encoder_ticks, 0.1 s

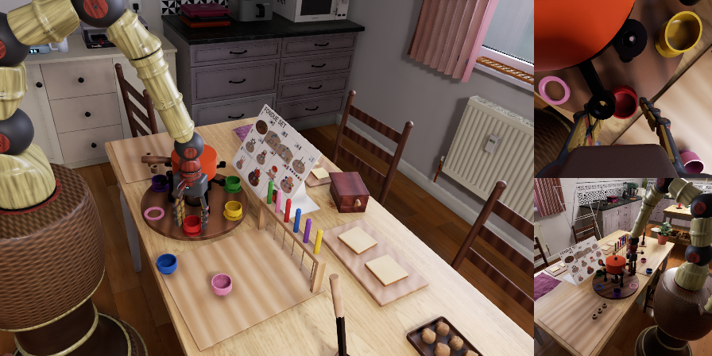R joints 36 13 45 102 0 20 -61, 394 -258 60, 0 0 -100, 43 -90 0, 67. Torso joints 249. Base. Camera -231 -1028 927, 65 50 -57, 65 -75 7
2452,2193,2559,3210,2051,2277,1352,67,249,0,0,2048

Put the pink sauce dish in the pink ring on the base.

2459,2164,2543,3225,2051,2306,1348,67,249,0,0,2048
